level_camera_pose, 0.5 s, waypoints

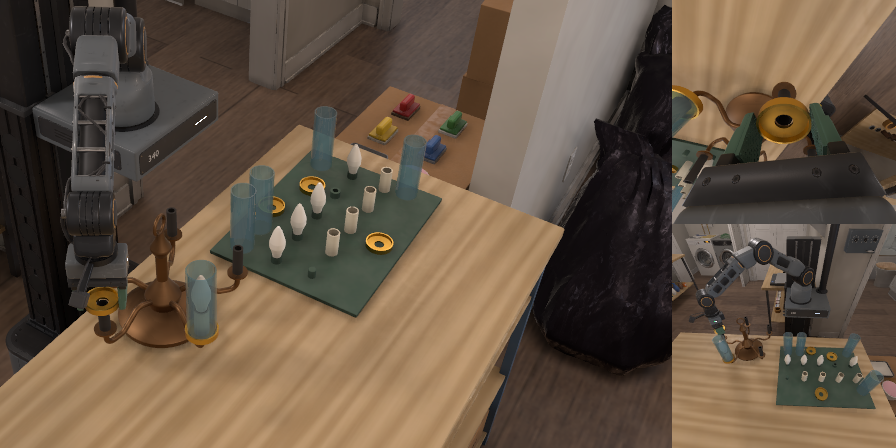R -307 1098 1067, 0 100 0, -99 0 -11, 59. Base. Camera 1259, 6 64 76, 100 -9 0
R423775517500600500401500489059 B500500500

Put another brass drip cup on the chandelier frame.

R423776517500600500401500489053
